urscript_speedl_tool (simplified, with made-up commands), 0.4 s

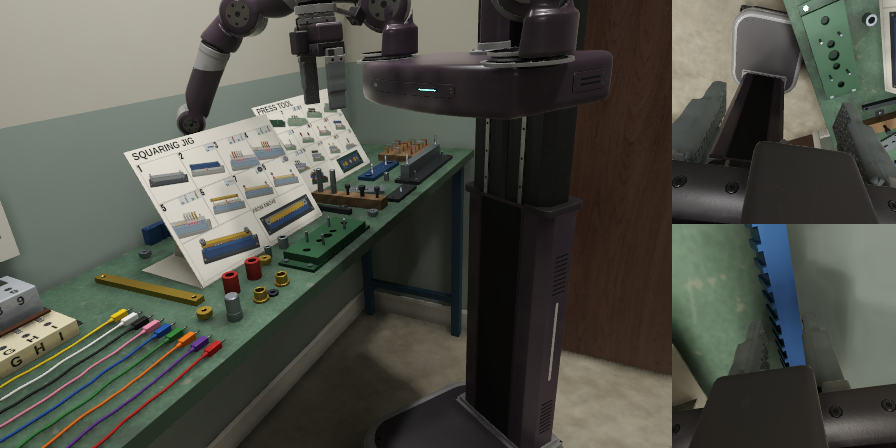R -416 375 1175, -25 95 15, -82 -30 50, 32. L -30 106 856, 0 100 0, -45 0 89, 94. Base. Camera 1263, -3 37 93, 100 8 0

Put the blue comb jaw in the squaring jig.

right: speedl(in_tool([0.000, 0.002, 0.023, 0.00, 0.00, 0.00]), a=5)
right: rq_move(169)
left: speedl(in_tool([0.000, 0.000, 0.000, 0.00, 0.00, 0.00]), a=5)
left: rq_move(0)
set_base([0.000, 0.000, 0.000])
